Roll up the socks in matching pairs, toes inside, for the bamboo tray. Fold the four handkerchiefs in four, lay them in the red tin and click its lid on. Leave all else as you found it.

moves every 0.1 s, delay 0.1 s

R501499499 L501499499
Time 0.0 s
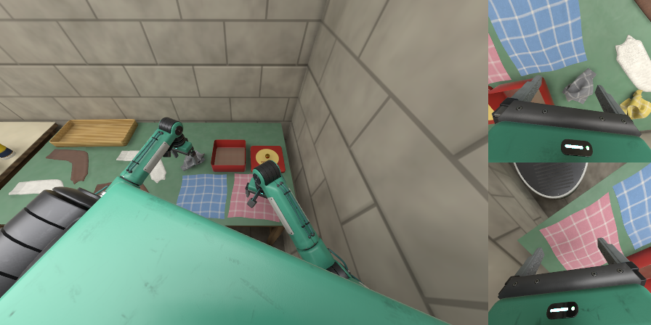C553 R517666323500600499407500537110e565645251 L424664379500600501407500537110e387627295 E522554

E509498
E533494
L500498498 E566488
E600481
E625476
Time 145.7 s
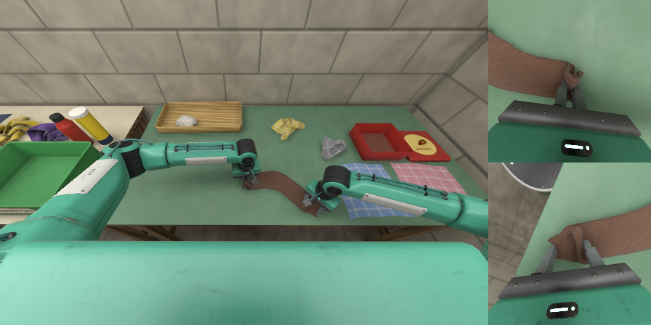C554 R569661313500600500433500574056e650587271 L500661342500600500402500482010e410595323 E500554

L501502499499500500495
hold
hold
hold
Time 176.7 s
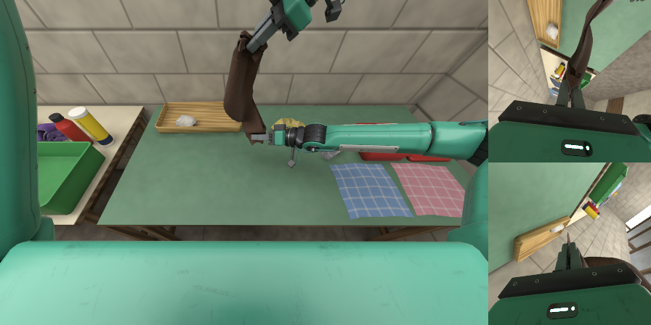C554 R506611361412534533452437439004e634558307 L502534360434573520504530405007e461478300 E500554

R499499499476509509500 L499503496499507497500
R498499498476510509500 L499504496499506497500
R498500498475510510500 L500504496500506497500
R499499498475510510500 L501503496500507498500
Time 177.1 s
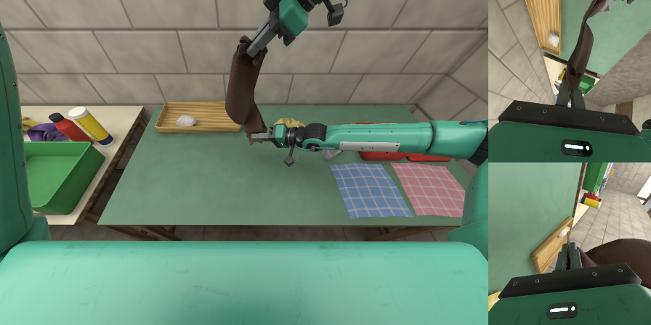C554 R507611361412535533456414473004e634558307 L502536359439575525496529404007e457477300 E500554

R498498499476510510500 L500503495499507498500e494497498
R498499498476509509500e496491505 L499503495499506497500
R498500498476509510500e494484507 L500503496500507497500
R497499498475510510500e494484507 L500504496500507497500e496500503
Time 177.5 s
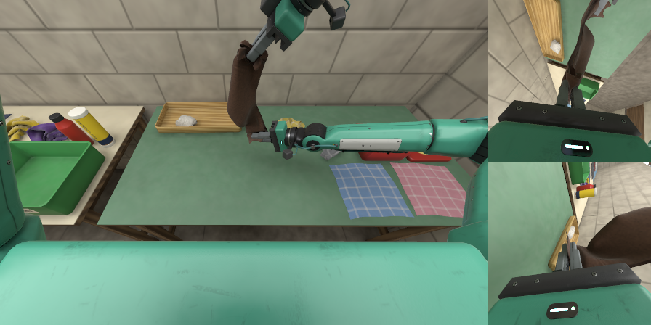C554 R507611362412534533468406512004e633557307 L502538358445578530488528405007e453475299 E500554

R497500497475510509500e494488506 L499504496499507497500e491500502
R498499498475510509500e495490505 L500504496499507497500e490500503
R498499498476509509500e496494505 L500504495500507497500
R498498498476509510500e497496503 L500503495500506497500
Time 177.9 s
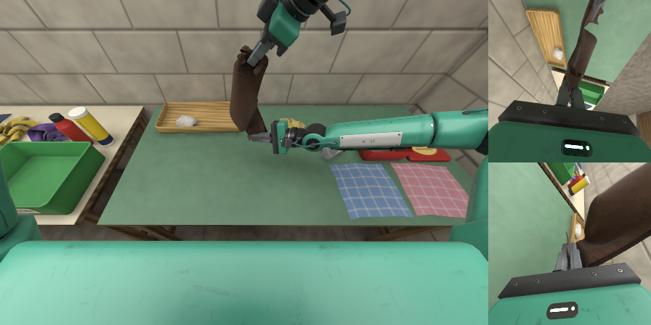C554 R507611362412535533485415550004e632551309 L503540356451580535479528406007e449474299 E500554

R498499497476510510500 L500503495500506498500
R498499497475510510500e497496503 L500503496499507498500e498501502
R498500498475510510500 L500504496499507497500e490502503
R497499498475509509500e496495503 L499503495500507497500
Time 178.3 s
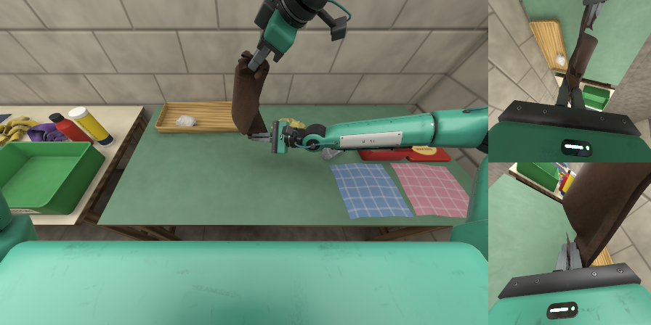C554 R507611362412534533505437578004e631550310 L504542355457582539471528409007e445474298 E500554

R497499498475510509500 L500504495500507497500
R498498498475510510500e497496502 L500503495499507497500
R499499498475510510500 L501503495499507497500
R498499498476509510500 L500503495500506497500
